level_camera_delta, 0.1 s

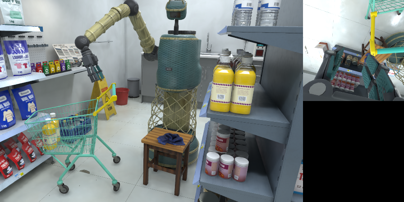R -336 267 1340, 39 91 -12, 29 0 96, 55. Base. Camera 1195, 1 29 96, 100 -2 0

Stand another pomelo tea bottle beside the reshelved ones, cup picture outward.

R452522523503495509500 B500500500
